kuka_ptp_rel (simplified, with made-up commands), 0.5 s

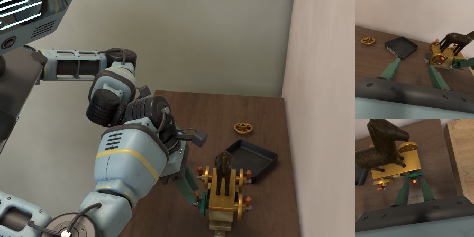R joints 114 33 -70 107 63 -102 -104, 571 -150 101, 42 -7 -91, -16 -99 0, 30. L joints 109 27 -84 127 -164 92 84, 548 40 105, 89 -15 -42, -16 -99 0, 72. Torso joints 344. Base. Camera 523 -938 761, 2 86 -51, 100 -3 0

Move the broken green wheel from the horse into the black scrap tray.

R: PTP_REL {A1 -0.70, A2 0.06, A3 -0.49, A4 -0.52, A5 -0.81, A6 0.78, A7 -0.33}
